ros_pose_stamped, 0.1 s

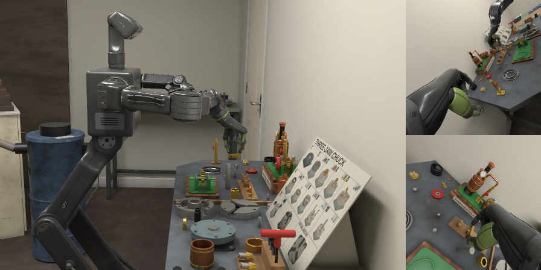R 485 -97 142, -1 0 -100, 99 15 -1, 16, tips 15 25 124, 15 67 125, 6 45 63, -10 42 56, -22 42 51. L 365 334 206, 27 -31 -91, -61 68 -41, 35, tips 15 -13 125, 15 -81 126, 6 -43 74, -10 -40 66, -21 -39 60. Base. Camera 305 -1729 546, 3 98 -21, 100 -3 3
right_pose: {position: {x: 0.4845, y: -0.0973, z: 0.1424}, orientation: {x: -0.652, y: -0.758, z: 0.003, w: 0.001}}
right_gripper: {position: 0.0157}
right_thumb: {thumb_x: 0.0154, thumb_y: 0.0252, thumb_z: 0.1240}
right_index: {index_x: 0.0151, index_y: 0.0672, index_z: 0.1250}
right_middle: {middle_x: 0.0062, middle_y: 0.0447, middle_z: 0.0628}
right_ring: {ring_x: -0.0105, ring_y: 0.0423, ring_z: 0.0564}
right_little: {little_x: -0.0222, little_y: 0.0421, little_z: 0.0508}
left_pose: {position: {x: 0.3654, y: 0.3337, z: 0.2056}, orientation: {x: -0.351, y: 0.912, z: -0.197, w: 0.074}}
left_gripper: {position: 0.0347}
left_thumb: {thumb_x: 0.0147, thumb_y: -0.0127, thumb_z: 0.1248}
left_index: {index_x: 0.0151, index_y: -0.0813, index_z: 0.1257}
left_middle: {middle_x: 0.0063, middle_y: -0.0434, middle_z: 0.0743}
left_ring: {ring_x: -0.0098, ring_y: -0.0403, ring_z: 0.0660}
left_little: {little_x: -0.0215, little_y: -0.0393, little_z: 0.0597}
base: {forward: 0.0000, left: 0.0000, turn_left: 0.000}

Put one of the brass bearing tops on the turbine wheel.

right_pose: {position: {x: 0.4638, y: -0.1187, z: 0.1440}, orientation: {x: -0.536, y: -0.844, z: 0.005, w: 0.002}}
right_gripper: {position: 0.0009}
right_thumb: {thumb_x: 0.0151, thumb_y: 0.0303, thumb_z: 0.1228}
right_index: {index_x: 0.0157, index_y: 0.0621, index_z: 0.1239}
right_middle: {middle_x: 0.0062, middle_y: 0.0445, middle_z: 0.0634}
right_ring: {ring_x: -0.0102, ring_y: 0.0421, ring_z: 0.0566}
right_little: {little_x: -0.0217, little_y: 0.0417, little_z: 0.0509}
left_pose: {position: {x: 0.3654, y: 0.3336, z: 0.2055}, orientation: {x: -0.351, y: 0.912, z: -0.197, w: 0.073}}
left_gripper: {position: 0.0343}
left_thumb: {thumb_x: 0.0147, thumb_y: -0.0125, thumb_z: 0.1248}
left_index: {index_x: 0.0150, index_y: -0.0811, index_z: 0.1257}
left_middle: {middle_x: 0.0063, middle_y: -0.0434, middle_z: 0.0744}
left_ring: {ring_x: -0.0098, ring_y: -0.0404, ring_z: 0.0661}
left_little: {little_x: -0.0213, little_y: -0.0393, little_z: 0.0597}
base: {forward: 0.0002, left: 0.0002, turn_left: 0.000}
